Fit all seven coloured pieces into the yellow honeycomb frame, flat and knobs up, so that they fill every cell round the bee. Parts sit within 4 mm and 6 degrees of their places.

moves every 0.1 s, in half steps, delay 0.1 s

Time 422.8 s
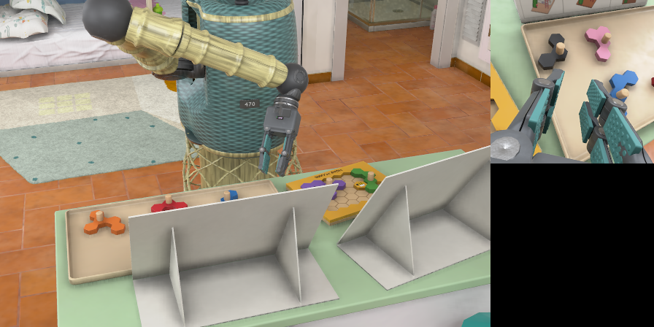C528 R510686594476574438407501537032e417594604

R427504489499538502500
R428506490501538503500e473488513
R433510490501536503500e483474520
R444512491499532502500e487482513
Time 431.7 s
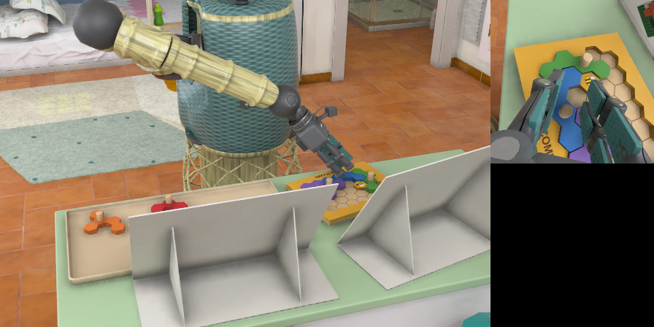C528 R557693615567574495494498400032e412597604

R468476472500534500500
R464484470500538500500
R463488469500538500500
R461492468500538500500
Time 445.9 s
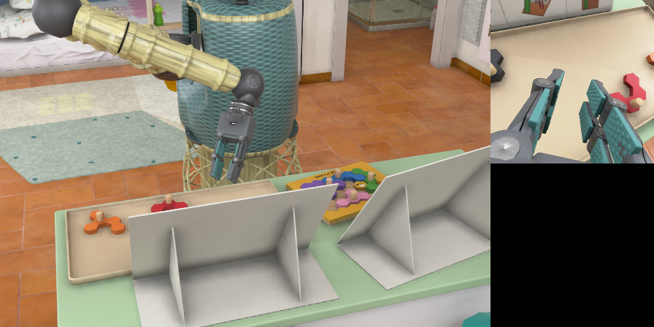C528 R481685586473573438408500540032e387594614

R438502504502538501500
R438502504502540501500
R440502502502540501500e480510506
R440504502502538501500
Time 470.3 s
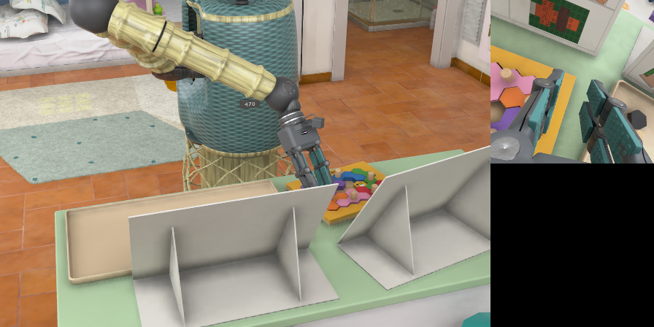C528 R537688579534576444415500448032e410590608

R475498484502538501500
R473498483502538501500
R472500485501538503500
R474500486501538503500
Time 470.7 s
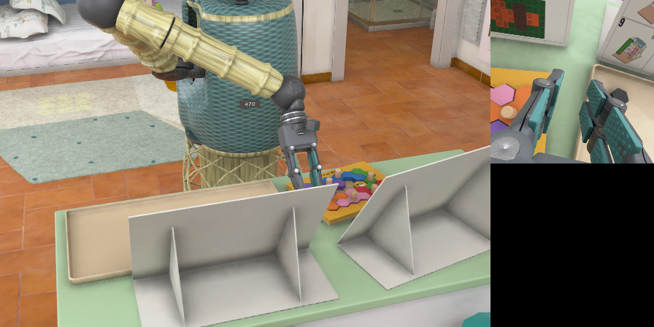C528 R531687575516577438403500475032e415588609

R474500486502538501500
R471500486502538501500
R471502486502536501500
R475502487502536501500
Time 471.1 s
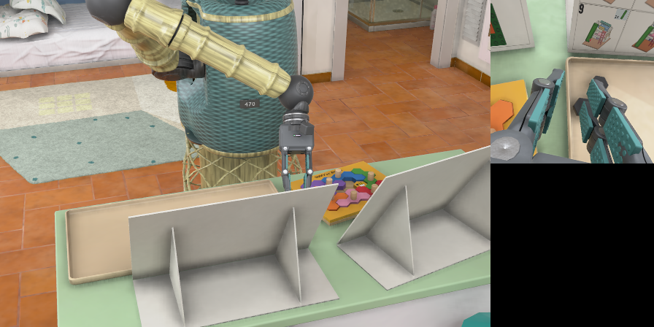C528 R525688572498578437400500503032e420586609

R474502486500538500500
R473502487500538500500
R473502487503538499500
R473504487503538499500
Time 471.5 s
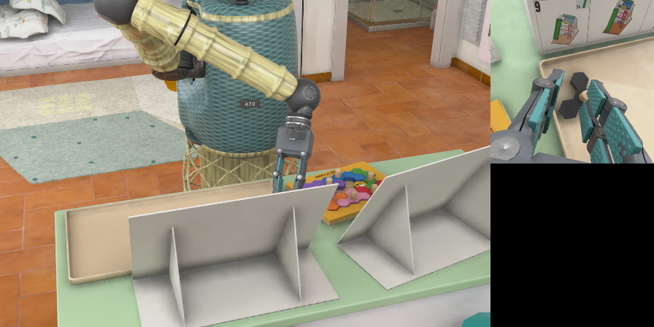C528 R519688569480578441405500531032e425585609

R474504486500538500500
R474506488500536500500
R478512490503534499500
R483514494503532499500
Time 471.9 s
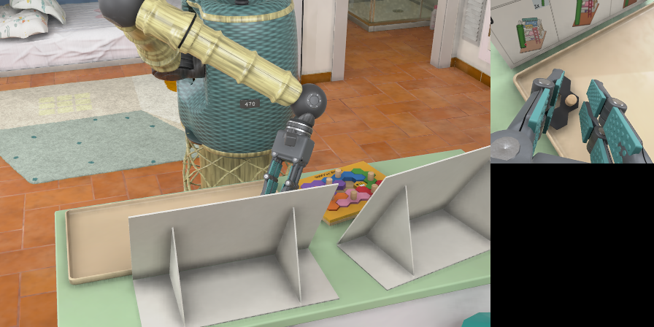C528 R513690566465579450418500557032e428587607

R490510496500520500500
hold
hold
hold
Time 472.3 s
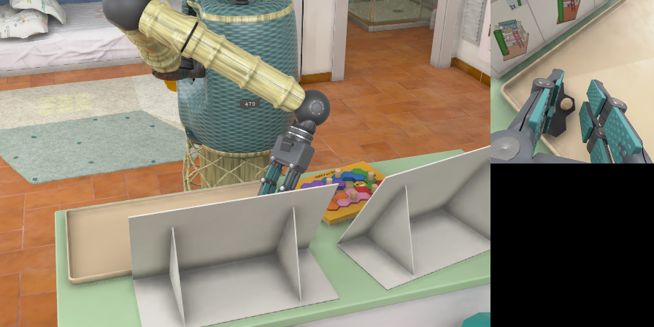C528 R511691565460580455425500567031e430588606

R498516496
R494532491
R490534489
R491526492
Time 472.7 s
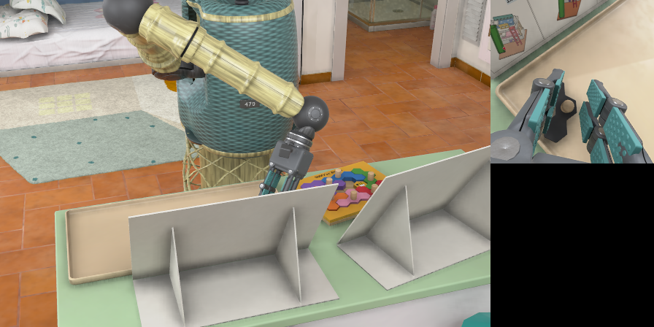C528 R510696564460580455425500566032e430590605

R497512498
hold
hold
hold
R500500500500498500483
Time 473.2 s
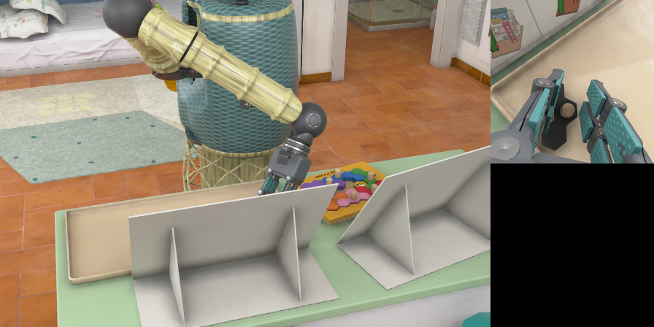C528 R509699563460580455425500566032e430592604

hold
hold
hold
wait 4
R502488501
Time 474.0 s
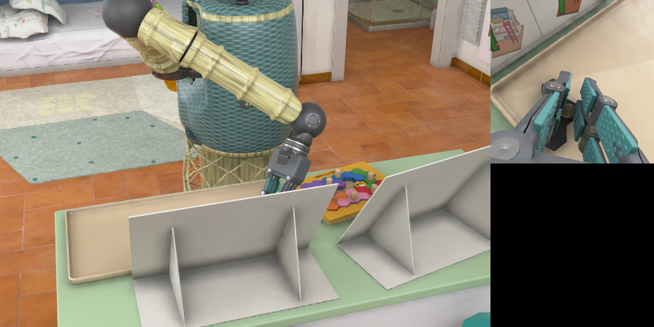C528 R509699563460580455425500566015e430592604

R503466502
R508454503500492500500
R511462505500476500500
R514474509500466500500
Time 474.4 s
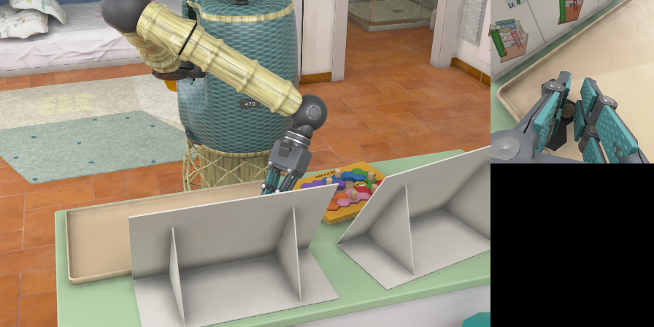C528 R510693564461580454423500564015e429589606

R517478511500462500500e470492510
R523482512500462500500
R525486513500462500500
R524488515500462500500
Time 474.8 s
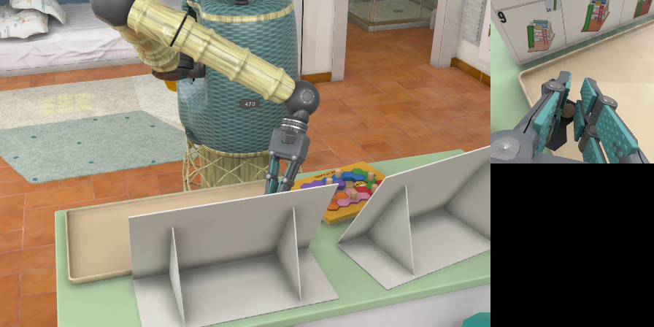C528 R514688566475580445408500540015e423586608

R524490518500462500500
R525492516500462500500
R527492517500462500500
R527492517501462498500
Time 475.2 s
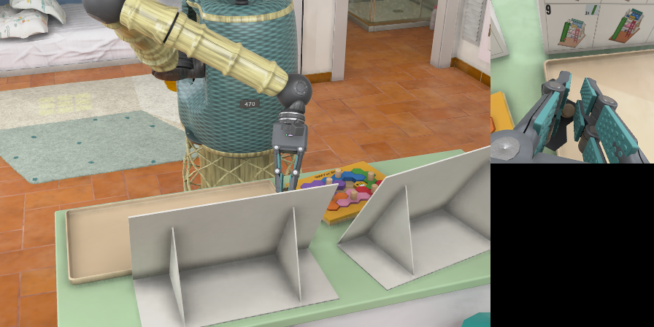C528 R519685569492579440401499512015e417585610

R527496517501462498500
R525498516500462500500
R526498519500462500500
R528496520500462500500
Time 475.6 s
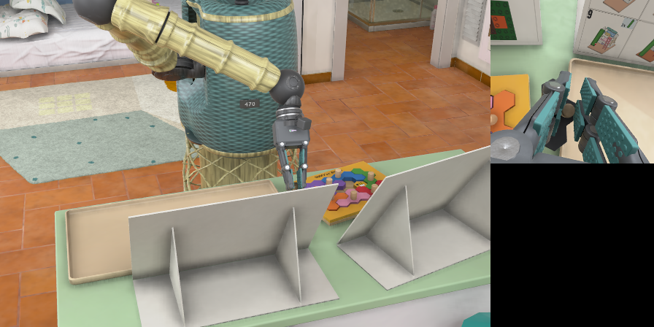C528 R525684573510580440401499483015e412586611

R526496519500462500500
R526498519501460498500
R526500519501460498500e472520496
R526500519500462500500e477520495
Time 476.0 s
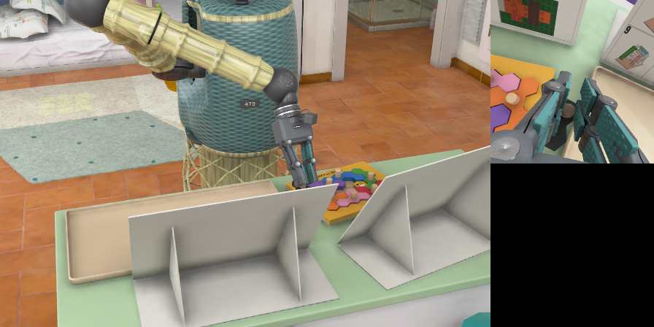C528 R531684577527579445411499455015e407588611

R526500519500462500500
R526500519501462498500
R526500519501462498500
R526500519500462500500
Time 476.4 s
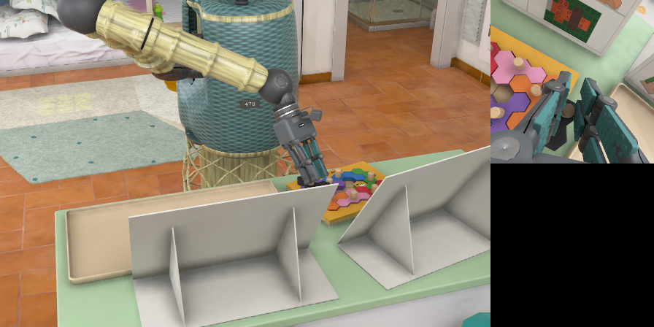C528 R537684582542579455428499431015e402592610

R526498519500462500500
R525500521501462498500
R525500521501462498500
R525500521500462500500
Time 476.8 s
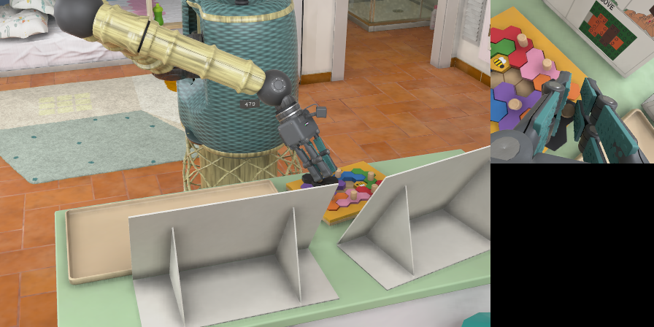C528 R543684586553579469451499413015e401594609

R525500521500462500500e496534483
R525502521500462500500
R523502519500462500500
R525500521500460500500
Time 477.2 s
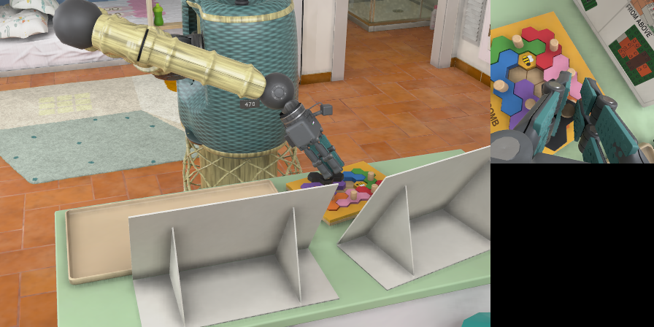C528 R548684590559579486478499403015e401600606

R527502522501460498500
R526502519501462498500
R525502521500462500500
R524502522500462500500
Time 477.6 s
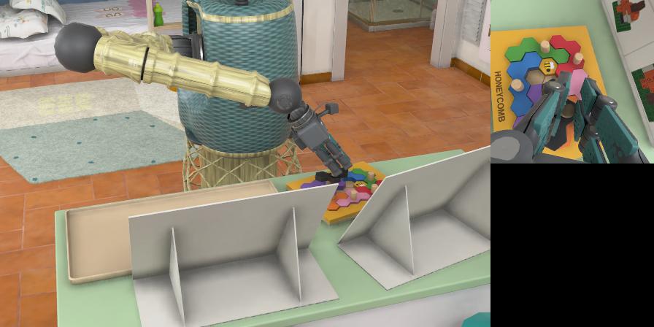C528 R553684595561579504507499400015e401613600

R525504521500462500500
R525504521500462500500
R523504519500462500500
R523506519501462498500
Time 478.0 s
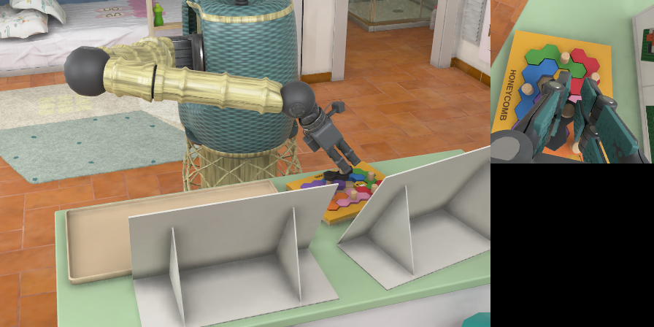C528 R558684599557580521536499407015e407625594

R522508521501462498500
R518512516500466500500
R511518512500474500500
R506518506500484500500
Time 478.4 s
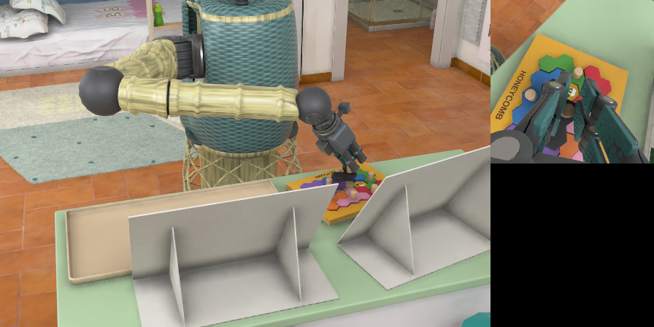C528 R563686603549579536560499420015e415635590

hold
R502500501
hold
hold
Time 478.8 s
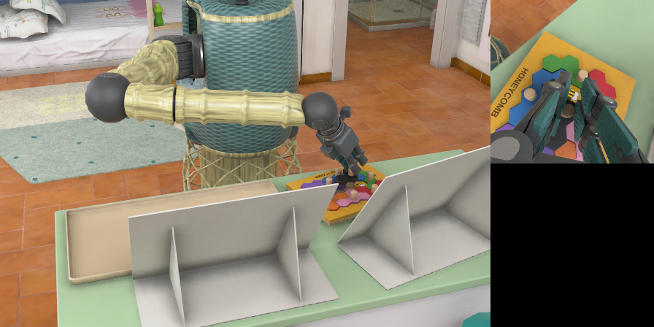C528 R564688604546579540566499425015e417638589

R500512500
R500520500
R500524500
R502522501
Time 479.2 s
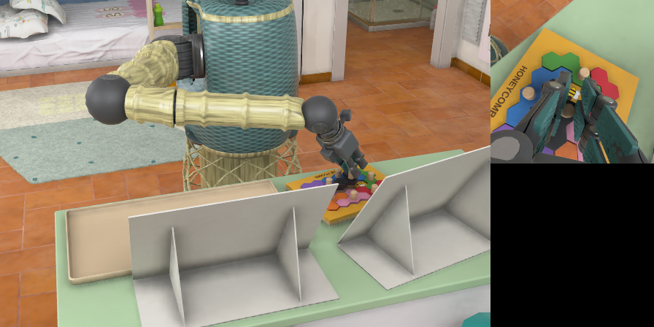C528 R564691604546579540566499425015e418639589

R502518501
R500516500
R500514500
R500512500
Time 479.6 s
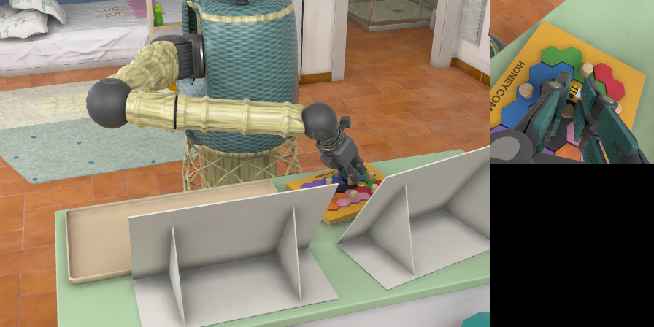C528 R564696604546579540566499425015e418641589

hold
hold
hold
R500500500500500500516
hold
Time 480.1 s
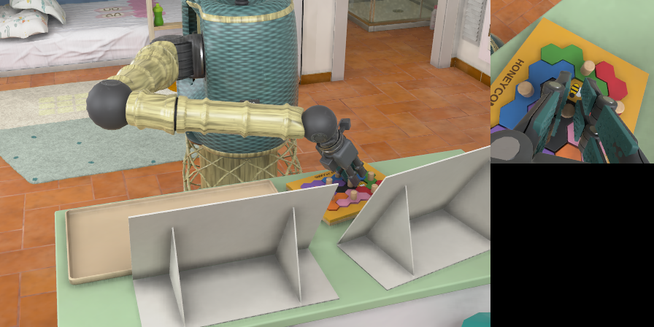C528 R564697604546579540566499425015e418642589

hold
hold
hold
hold
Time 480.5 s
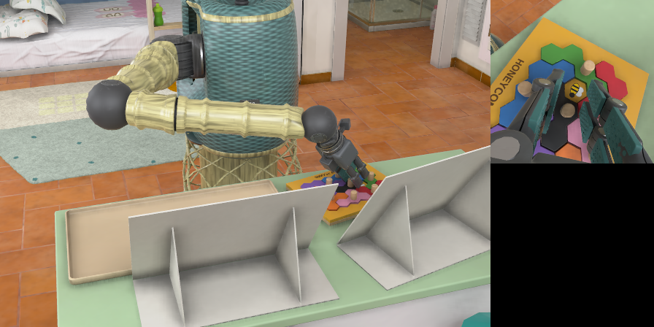C528 R564697604546579540566499425031e418642589

R501490503
R501474503
R499456509
R495442523
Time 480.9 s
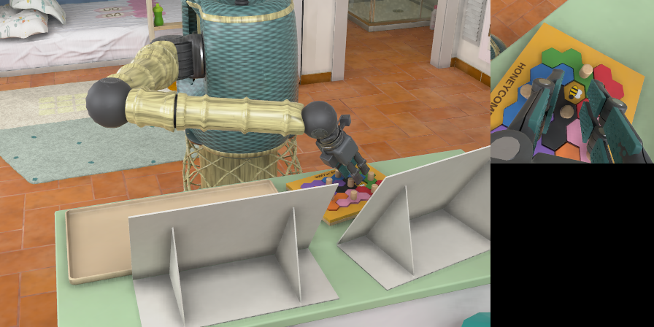C528 R564693604546579540566499425032e418641589

R490438539
R487446551
R485456554
R487466551502498501500
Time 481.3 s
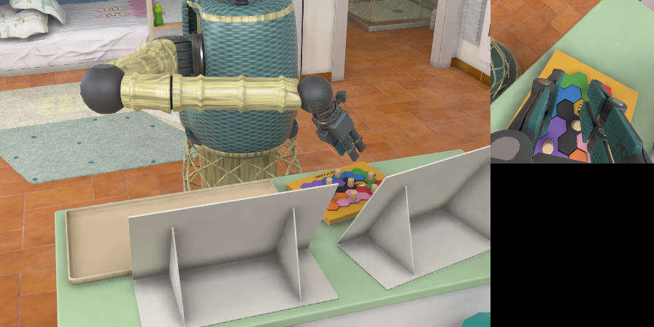C528 R561681614547579539566499425032e415633591

R488470545
R491476537
R493482526
hold
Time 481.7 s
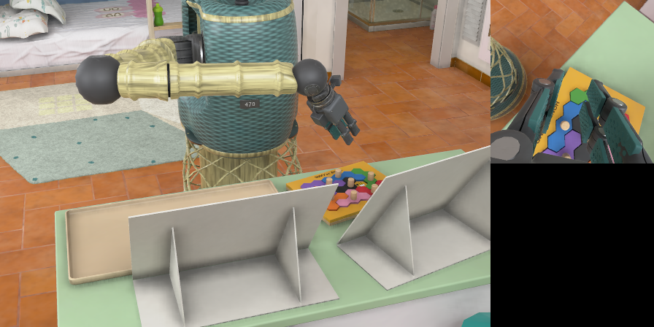C528 R558675623546579540566499425032e413628592

hold
hold
hold
hold
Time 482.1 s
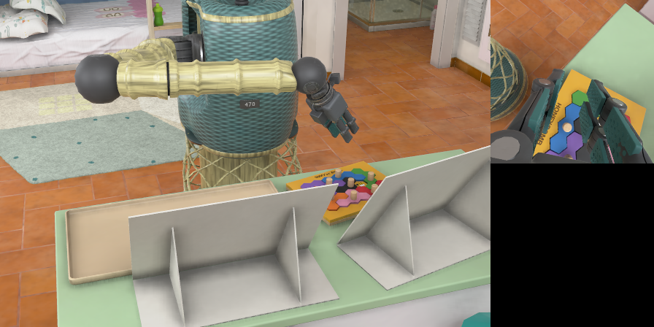C528 R558674623546579540566500425032e412627592

hold
hold
hold
hold
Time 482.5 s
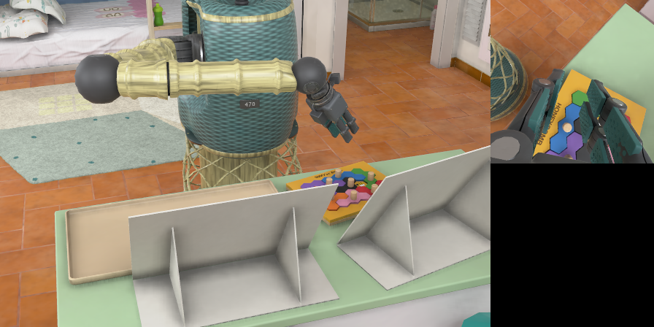C528 R558674623546579540566500425032e412627592

hold
hold
hold
hold
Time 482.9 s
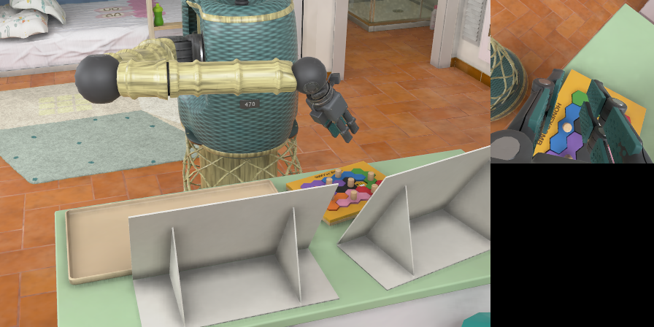C528 R558674623546579540566500425032e412627592

done
